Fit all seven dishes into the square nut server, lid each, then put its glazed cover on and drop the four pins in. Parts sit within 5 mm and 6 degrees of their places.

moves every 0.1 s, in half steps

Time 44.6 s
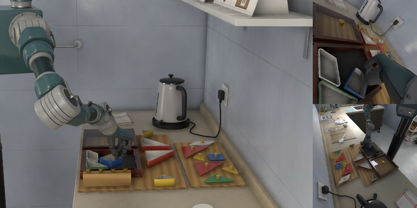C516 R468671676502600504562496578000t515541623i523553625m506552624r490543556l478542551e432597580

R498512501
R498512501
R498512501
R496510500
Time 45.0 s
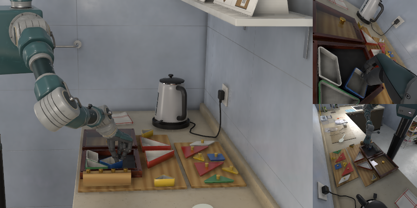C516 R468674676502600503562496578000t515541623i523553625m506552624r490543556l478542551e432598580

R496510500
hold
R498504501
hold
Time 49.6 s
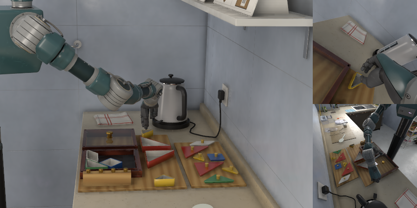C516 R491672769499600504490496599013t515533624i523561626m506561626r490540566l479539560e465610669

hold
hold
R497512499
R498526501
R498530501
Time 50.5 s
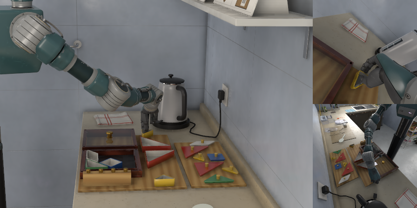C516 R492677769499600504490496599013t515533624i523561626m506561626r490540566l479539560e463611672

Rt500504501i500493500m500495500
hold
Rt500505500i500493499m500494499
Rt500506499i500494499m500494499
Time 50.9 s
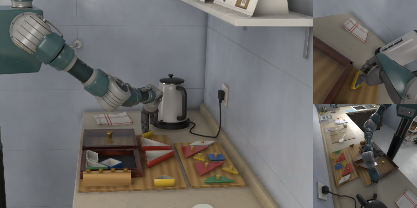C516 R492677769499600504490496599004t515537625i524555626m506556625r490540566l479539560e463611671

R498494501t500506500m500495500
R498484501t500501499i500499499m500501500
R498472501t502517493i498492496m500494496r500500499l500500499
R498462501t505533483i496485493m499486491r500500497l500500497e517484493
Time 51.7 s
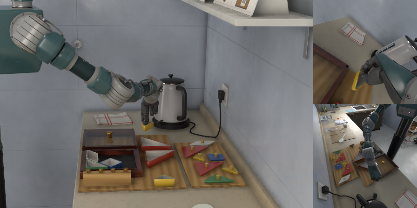C516 R492668769500600504490496599000t515541623i524552625m507554624r490540562l479539556e466608668

Rr500500497l500500498
Rr500500497l500500498
hold
R496496491r500501498l500501498
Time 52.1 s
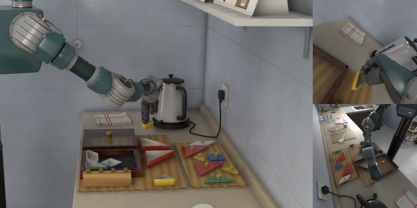C516 R492667769499600504490496599000t514541623i523552625m506553624r490540559l479540553e467608668

R494490474500506500500
R491488452500512500500
R487488434500518500500r499501499l500501499
R485492413500522500500
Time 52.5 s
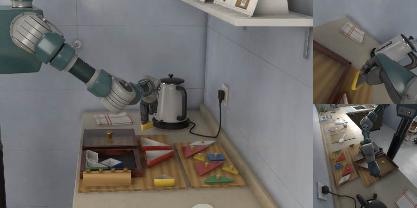C516 R491665760500600504498496600000t514541623i523552625m506553624r490541557l478541552e468610657

R479494394498528501500
R478494381498530501500r500501499
R477494377500532500500
R479496377501532502500
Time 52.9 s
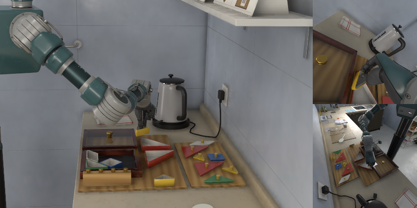C516 R487664737501600504518496598000t514541623i523552625m506553624r490542556l478542551e464612632

R477498377501532502500
R479498377498532501500
R479498377498532501500
R479498377498532501500
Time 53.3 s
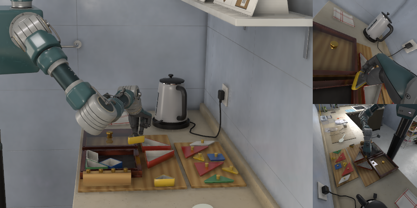C516 R483663711501600504540496591000t514541623i523552625m506553624r490542556l478542551e454610607

R479500377500532500500
R479502377500532500500e442442398
R479504377500532500500e445430406
R481504389498530501500
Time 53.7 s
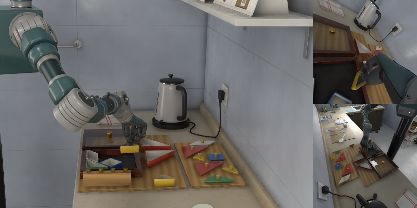C516 R480664686502600504560495580000t514541623i523552625m506553624r490542556l478542551e442600586

R484506409498524501500
R488506436500518500500
R490506456500512500500
R494506474
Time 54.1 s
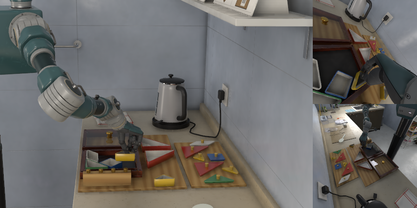C516 R477665671502600504570495571000t514541623i523552625m506553624r490542556l478542551e435590577

R495508489497502499500
R497508497
Rt507539476i494478488m499480487
hold
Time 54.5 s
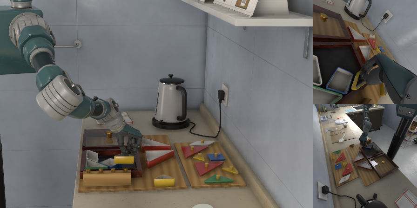C516 R477666669503600503571496570000t514541623i524552625m506553624r490542556l478542551e435589577

hold
hold
hold
R498500501502498499500
R499502503501494497500
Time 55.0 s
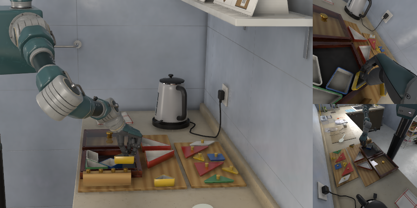C516 R477666669503600504571495571000t514541623i524551625m506553624r490542556l478542551e435589577

R498506501500492496500
R497508503
R496510502
R496510502
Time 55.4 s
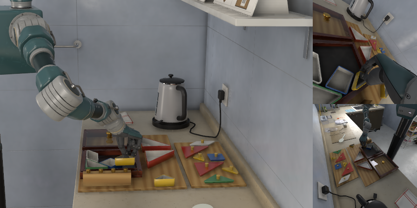C516 R477668669505600504568494573000t514541623i524551625m506553624r490542556l478542551e434590577

R496512502
R496512502
R498512501
R498512501
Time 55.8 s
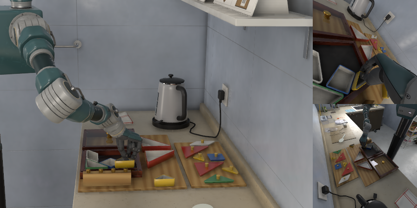C516 R477671669504600504568494573000t514541623i524551625m506553624r490542556l478542551e434591577

R496512502
R496510502
R498510501
R498510501
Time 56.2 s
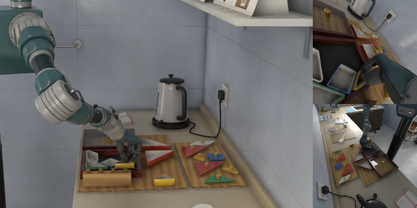C516 R477673669504600504568494573000t514541623i524551625m506553624r490542556l478542551e433593578

R496510500
R493508499
R493506499t508539476i493478488
R496506500
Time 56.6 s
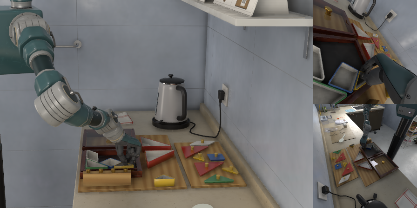C516 R476675669505600504568494573000t514541623i524551625m506553624r490542556l478542551e433594578

hold
hold
hold
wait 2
Rt504523490i496487494m499488494
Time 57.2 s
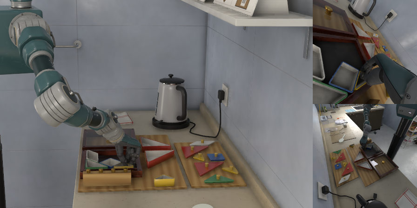C516 R476675669505600504568494573000t515541623i524552625m506553624r490542556l478542551e433594578

Rt500502499i500499499m500499499
Rt500499500i501501500m501501500
Rt501499500i501501500m501501500
Rt500499500i500502500m500502500
Rt500498500i500502500m500502500
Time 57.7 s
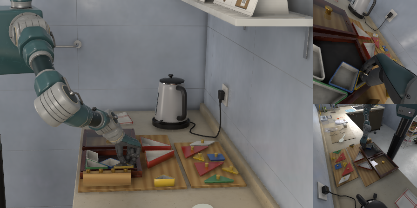C516 R476676669504600504568494573002t514538624i524554625m505556625r490542556l478542551e433594578

Rt500495500i500507500m500505500r500498502l500499501
Rm501504500r500498506l500499503
Rt501497500i499504500l500499503
Rl501498504
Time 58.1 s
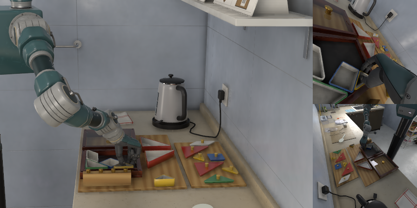C516 R476676669504600504568494573012t515533624i524561625m506560625r490540561l478540554e433594578

R498488501t501499500i500501500m500501500r500500502l501499505
R498468501r500500502
R504456509500496500500r500500502l500500502
R513460527499484503500r500500502l500500501
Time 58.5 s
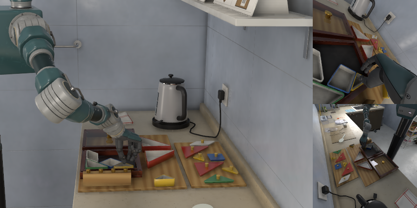C516 R477670670504600504567494574013t515533624i524561625m506561625r490540564l479539559e434591577

R525472550497470503500r500500502l500500501
R541486572495456504500
R550496588495446504500r500500501
R554500597494440502500
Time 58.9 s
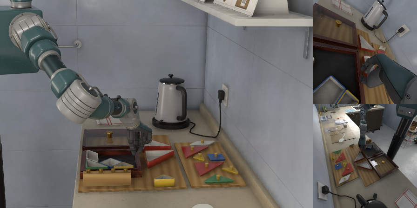C516 R484667682501600502545498589013t515533624i524561625m506561625r490540566l478539559e446594586

R552502598494438502500
R551506596494438502500
R544506585496444500500
R532508567496456500500
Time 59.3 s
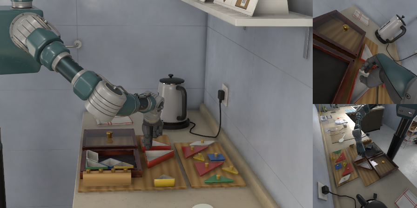C516 R496669702500600497500503600014t515533624i524561625m506561625r490540566l478539560e462600607

R520510543497472499500
R509512522499484498500
R502512510
R499506503500498500500
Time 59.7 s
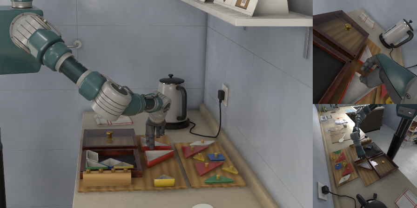C516 R498672707500600496490504599014t515533624i524561625m506561625r490540566l478539560e466602615

hold
R498500501
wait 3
R498512501
R498524501499502498500
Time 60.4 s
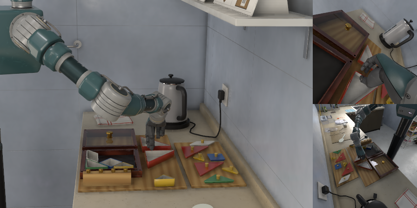C516 R498673707500600496490504599014t515533624i524561625m506561625r490540566l478539560e466602616

R499528503
R497522503
R496514502
hold
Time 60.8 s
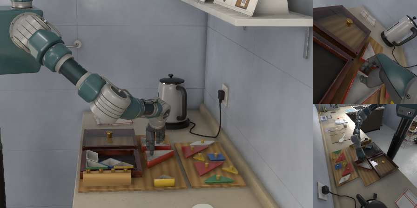C516 R498677707500600496491504600014t515533624i524561625m506561625r490540566l478539560e465605617

hold
Rt500501500i500497500m500498500
Rt500503500i500495500m500496500
Ri500495500
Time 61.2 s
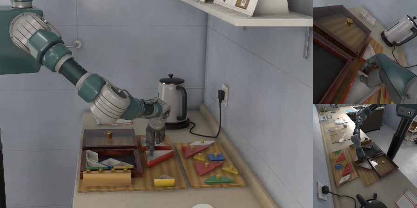C516 R498678707500600496491504600009t515535624i524558625m506558625r490540566l478539560e465605617

Rt500503501i500495500m500496501
Rt500503501i500495500m500496501
Rt500504500i500495500m500495500
R498498501t499506500i499499500m500495500
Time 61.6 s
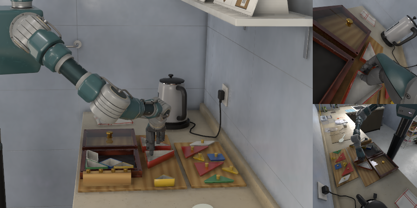C516 R498677707501600496491504600001t515538625i524553626m506554626r490540566l478539560e465605617

R498488501t500502499i499498499m500499499
R498478501t502518493i497491496m499492495r500500499l501500499
R498466501t504533483i496483492m498484490r500500497l501500497
R496462502t507542474i494478489m498479487
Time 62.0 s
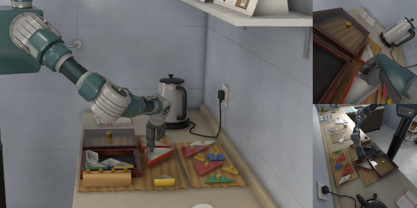C516 R498673707501600496491504600000t515540624i524551625m507552625r490540564l479539558e465603616

R496460502r500500497l500500497
R498466501t506542474r500500497
R498478501l501500498
Rr500500497l501501498
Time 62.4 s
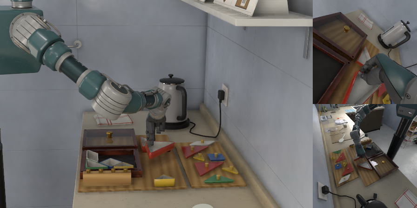C516 R498667707501600496491504600000t515540624i525551625m506552625r490540561l479540555e466601614

hold
Rt507542474r500501497l500500498
R496498502499498498500
R485490495499492498500l500501498e503488492
R470482486499484498500
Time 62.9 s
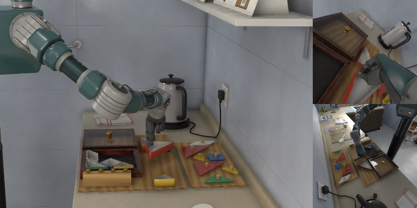C516 R497667706501600496489504599000t515540624i525551625m506552625r490541557l479540552e466600614

R451482475498472496500r499501499l500501499
R433486465498462496500
R419490458498454496500
R413492454498448494500r500502499l500501499
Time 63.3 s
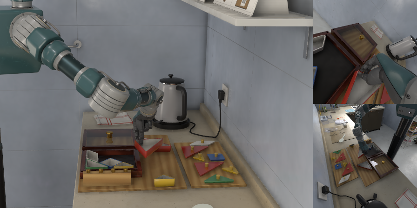C516 R486664700505600496465505594000t515540624i525551625m506552625r490542557l478541551e464597607

R409496454498446494500
R412498455500448496500
R428502463500458496500
R447504472499468498500
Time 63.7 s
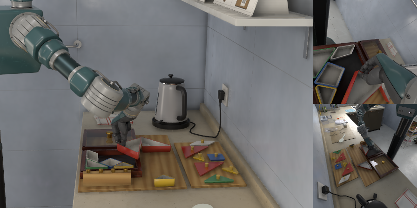C516 R469664690510599499435507576000t515540624i525551625m506552625r490543556l478542550e460595600

R465506484499480498500
R476508490500488500500
R487510495500494500500
R493508499
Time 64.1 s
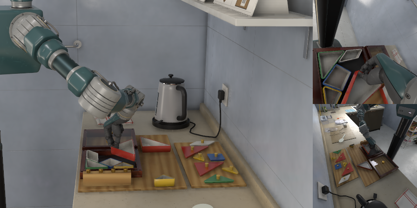C516 R464666688511599500428508569000t515540624i525551625m506552625r490543556l478542550e459595598

R498506501
hold
hold
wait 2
R499498503499498498500
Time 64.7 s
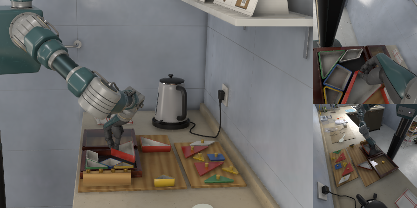C516 R464666688511599500428508569000t515540624i525551625m506552625r490543556l478542550e459595598

R499500503502498499500
R500504504
R499510503
R498510501
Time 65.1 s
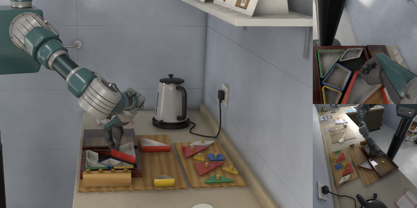C516 R464668688511599501427507568000t515540624i525551625m506552625r490543556l478542550e459596599

R497512499
R496510502
R496512502t508542473
R496510502
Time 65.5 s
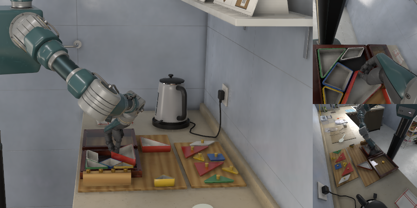C516 R464670688511599501427507568000t515540624i525551625m506552625r490543556l478542550e459597599

R498510501e503498501
R498510501
R498510501
R496512502
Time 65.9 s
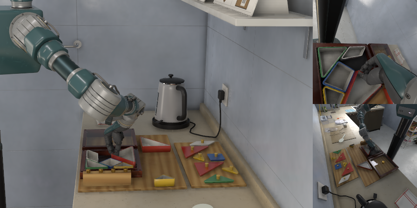C516 R464673688511599501427507568000t515540624i525551625m506552625r490543556l478542550e459597600

R498510501
R499510498
R500508496t508541474i493478488
R499506498
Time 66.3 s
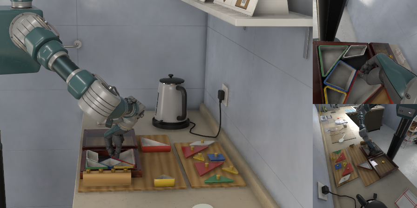C516 R465675687511599501427507568000t515540624i524551625m506552625r490543556l478542550e459598600

R498504501
hold
hold
R498498501
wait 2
R498498501499498498500
R498498501499496498500t506533483i496483492m498484491
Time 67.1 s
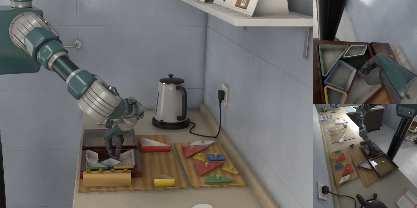C516 R465676687511599501427507568000t515540624i524551625m506552625r490543556l478542550e459598600

R498498501t502512496i499494498m499494498
Rt500499500i501500500m499500500
R498500501500500500500t500499500i501501500m499501500
Rt500499499i500502499m500502499
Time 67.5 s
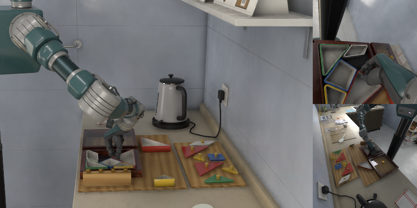C516 R465675687511599501426507567001t515537625i524553626m506554626r490543556l478542550e459598601

Rt500499499i500502499m500502499
Rt500495500i500507500m500506500r500499501l500499501
Rr500499502l501497503
Rt500497500r500498506l500499504
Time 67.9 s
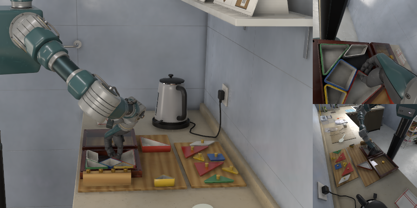C516 R465676687511599501426507567011t515534624i523559625m506559625r490542557l478541552e459598601

Rr500499504l501498504
R498496501i500501500m500502500r500499506l501499505
R498480501r500499505
R499464498r500499503l500500503
